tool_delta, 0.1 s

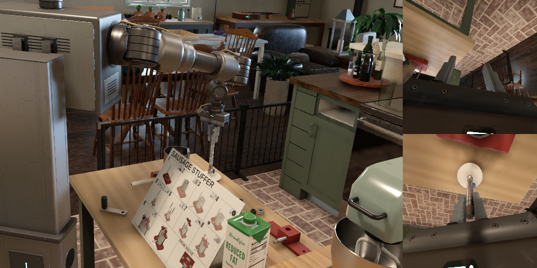R 95 662 1683, 0 100 0, -82 0 57, 15. L -553 677 1529, 32 87 39, -77 0 64, 56. Base. Camera 852, 2 36 93, 100 -7 0

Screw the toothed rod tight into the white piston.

R500500502500500501485 L500500500 B500500500
